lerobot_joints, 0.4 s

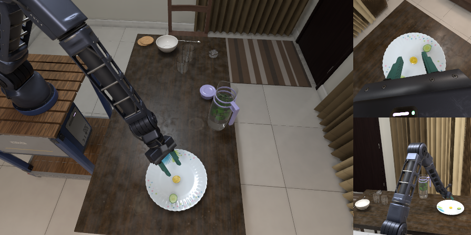R joints 13 38 -8 112 54 -12 141, 871 -399 131, 50 -43 -76, -60 -80 6, 50. Camera 906 -656 878, -4 55 -83, 100 8 0
{"j1.pos": 13.1, "j2.pos": 37.5, "j3.pos": -8.4, "j4.pos": 111.5, "j5.pos": 54.1, "j6.pos": -12.0, "j7.pos": 140.6, "grip.pos": 45}

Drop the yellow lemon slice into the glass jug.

{"j1.pos": 13.6, "j2.pos": 45.5, "j3.pos": -5.8, "j4.pos": 108.2, "j5.pos": 57.6, "j6.pos": -22.1, "j7.pos": 151.3, "grip.pos": 45}
